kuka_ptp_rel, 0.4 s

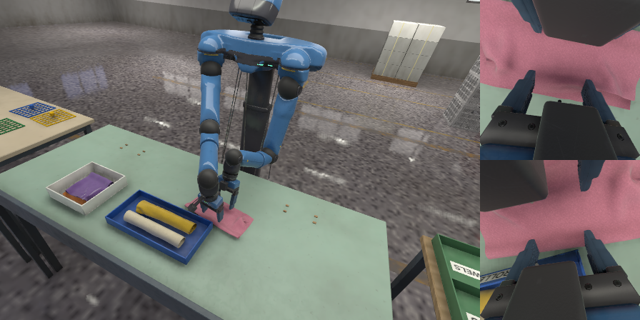R joints -30 53 38 5 -99 -141, 593 100 43, -16 0 -99, 14 99 -2, 75. L joints -16 7 113 -5 -102 6, 509 111 42, 32 0 -95, -14 -99 -4, 76. Torso joints 618. Base. Camera 1186 443 824, -76 -30 -58, -42 90 8

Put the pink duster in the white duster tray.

R: PTP_REL {A1 0.03, A2 0.34, A3 -1.15, A4 0.00, A5 0.78, A6 -0.09}
L: PTP_REL {A1 0.05, A2 -0.13, A3 -0.50, A4 0.04, A5 0.59, A6 0.02}
SET_torso({t1 -1.1})
